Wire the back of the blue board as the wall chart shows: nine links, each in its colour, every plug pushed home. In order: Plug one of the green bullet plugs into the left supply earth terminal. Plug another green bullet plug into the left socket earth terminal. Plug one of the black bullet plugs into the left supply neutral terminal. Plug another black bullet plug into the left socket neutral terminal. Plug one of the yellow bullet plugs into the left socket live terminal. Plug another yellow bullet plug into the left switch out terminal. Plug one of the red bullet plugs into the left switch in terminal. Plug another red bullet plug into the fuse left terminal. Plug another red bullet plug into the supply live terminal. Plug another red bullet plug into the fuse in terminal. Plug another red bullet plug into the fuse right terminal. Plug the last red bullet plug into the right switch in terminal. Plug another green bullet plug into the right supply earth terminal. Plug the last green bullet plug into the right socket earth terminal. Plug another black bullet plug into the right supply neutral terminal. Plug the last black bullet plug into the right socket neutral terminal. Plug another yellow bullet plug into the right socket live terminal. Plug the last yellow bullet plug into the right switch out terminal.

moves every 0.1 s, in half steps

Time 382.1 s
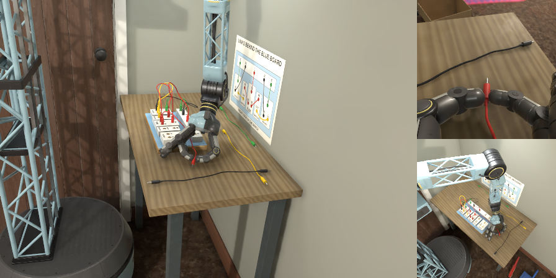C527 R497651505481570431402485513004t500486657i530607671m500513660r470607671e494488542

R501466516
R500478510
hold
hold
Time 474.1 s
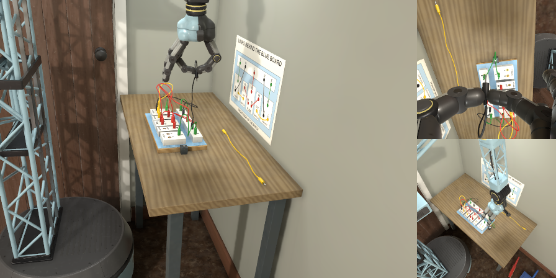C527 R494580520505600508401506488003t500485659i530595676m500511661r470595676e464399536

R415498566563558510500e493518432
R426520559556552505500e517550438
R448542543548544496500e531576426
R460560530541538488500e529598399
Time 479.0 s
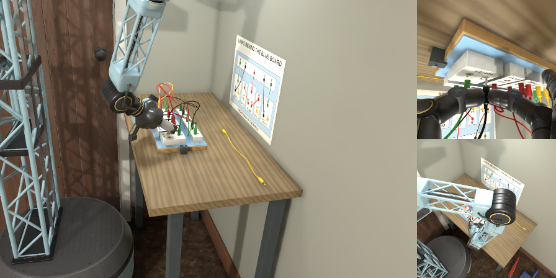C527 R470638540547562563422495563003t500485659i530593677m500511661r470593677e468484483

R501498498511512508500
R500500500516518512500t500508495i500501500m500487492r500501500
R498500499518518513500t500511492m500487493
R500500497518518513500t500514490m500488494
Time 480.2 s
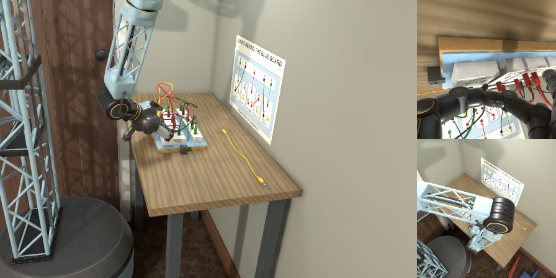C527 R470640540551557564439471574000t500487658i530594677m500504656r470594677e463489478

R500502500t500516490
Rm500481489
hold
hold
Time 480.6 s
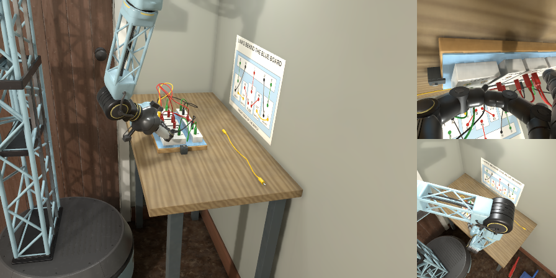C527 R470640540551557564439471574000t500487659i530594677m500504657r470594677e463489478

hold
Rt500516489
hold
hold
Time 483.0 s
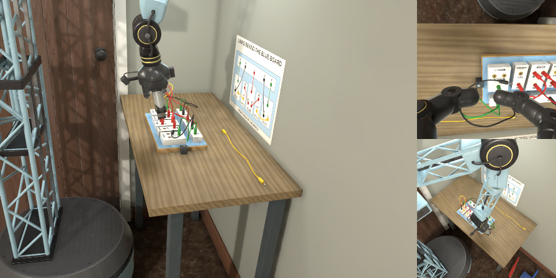C527 R466617523514598516473488596019t500478658i530622659m500520660r470625657e476435509

R562480484494506528500e469462474
R561490486499504522500
R547496490502502514500
R532498494501500508500
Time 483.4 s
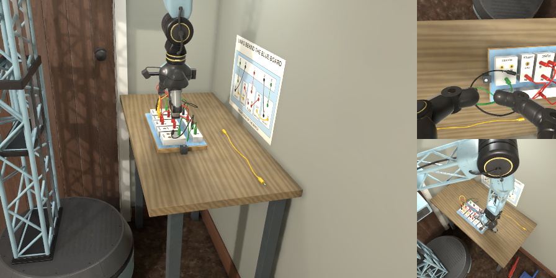C527 R478615520497599514478486597019t500478658i530622659m500520660r470625657e468431499

R514500501
hold
hold
hold
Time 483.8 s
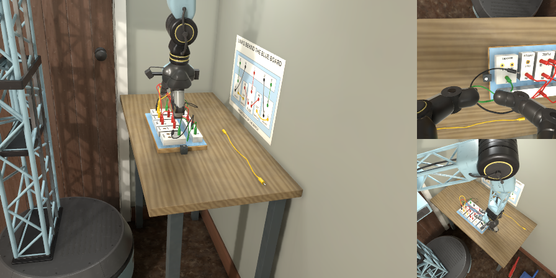C527 R479615520496599514478486596019t500478658i530622659m500520660r470625657e467431497

hold
R500500500
hold
hold
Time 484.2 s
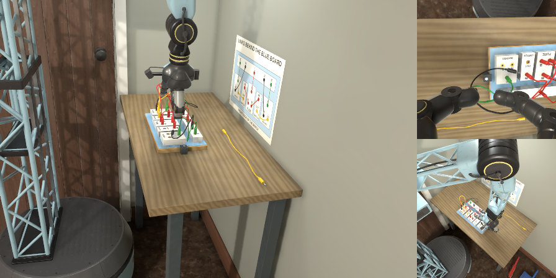C527 R479615520497599514478486596019t500478658i530622659m500520660r470625657e467431497

hold
hold
hold
hold
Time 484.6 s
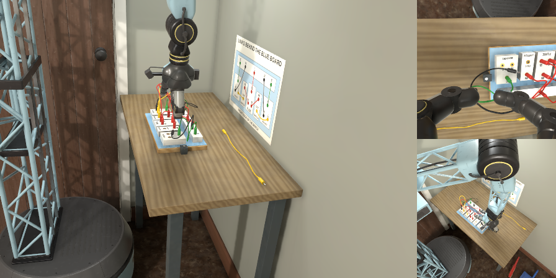C527 R479615520497599514478486596019t500478658i530622659m500520660r470625657e467431497

hold
hold
hold
hold
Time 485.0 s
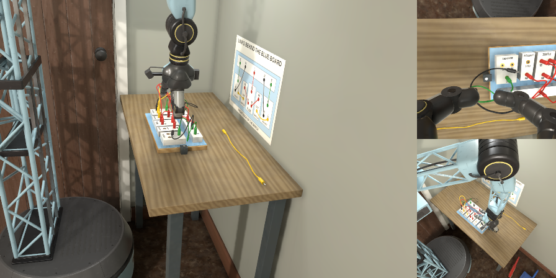C527 R479615520497599514478486596019t500478658i530622659m500520660r470625657e467431497

hold
R508498503494486498500
R517494508488470496500
R530490517485450496500
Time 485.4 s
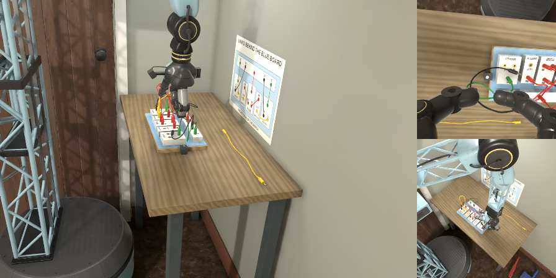C527 R481614520497599510467490594019t500478658i530622659m500520660r470625657e471430505

R536488519484434498500
R535492516490428503500e517496540
R532496517498426509500
R530500507503428510500
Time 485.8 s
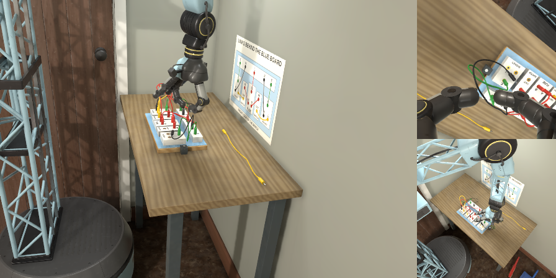C527 R488613524492600501420493560019t500478658i530622659m500520660r470625657e474429512

R525502506510432507500
R520502510512442507500
R512500507509460504500
R508500503506478502500
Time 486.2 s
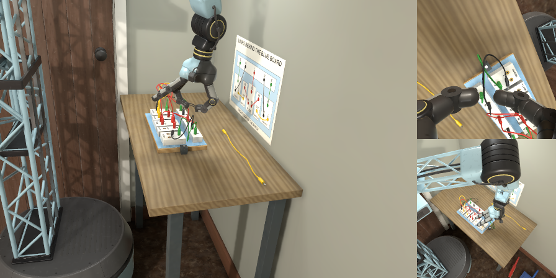C527 R492613525487599503404486525019t500478658i530622659m500520660r470625657e468436495

hold
hold
hold
R500500500500500500500
hold
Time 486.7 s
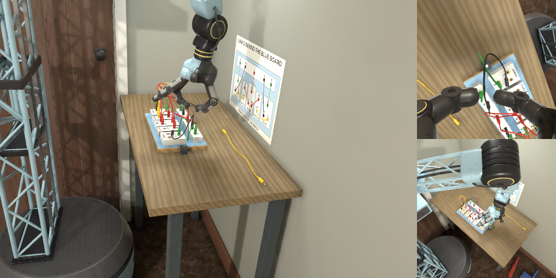C527 R492613526486599504404486524019t500478658i530622659m500520660r470625657e467437493

hold
R500516493
R500530487
R499536492
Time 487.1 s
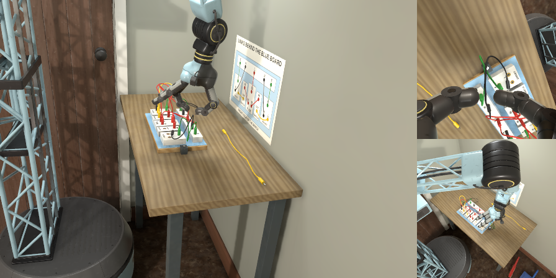C527 R492616524486599504404486524019t500478658i530622659m500520660r470625657e468440493

R498532496
R496524502
R496518502
R498510499
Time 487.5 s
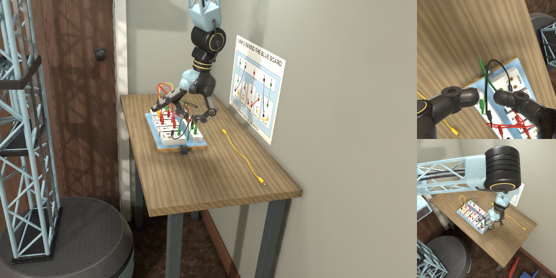C527 R492621524486599504404485524019t500478658i530622659m500520660r470625657e470445493

hold
hold
hold
Rt500502500i500503498m500498500
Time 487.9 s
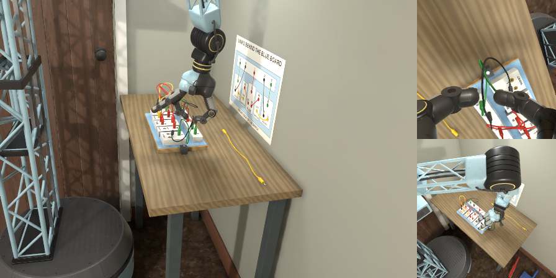C527 R492622524486599504404486524019t500478658i530622659m500520660r470625657e470445493

Rt500505500m500495500
R499500502
Rt500505500m500495500
Rt500504500m500495500
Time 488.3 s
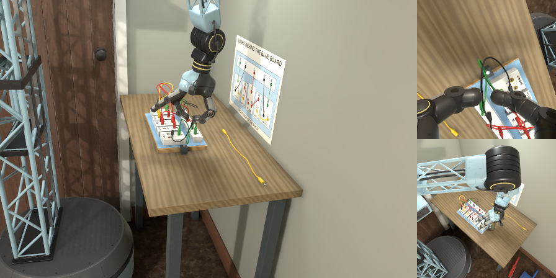C527 R492622524486599504404486524011t500481658i530624657m500516660r470625657e470445494

Rt500503500m500495500
Rt500504500m500495500
Rt500504500m500495500
Rt500504500m500495500
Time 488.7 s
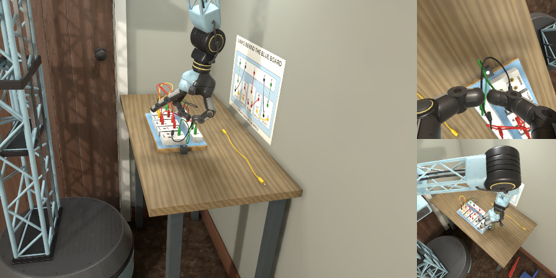C527 R492622524486599504404486524001t500486658i530625657m500510660r470625657e470445494

Rt500504500m500497500
Rt500500499m500499499
Rt500502498i500497503m500496498r500498501
Ri500494505r500496504
Ri500493506r500495504
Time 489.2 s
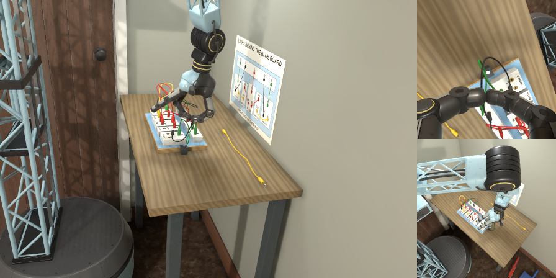C527 R492622524486599504404486524000t500488658i530622659m500507660r470622659e470445494

Rt500502499i500493506r500492506
Ri500493506
R500498500i500495504r500493505
R500490500i500499500r500495504
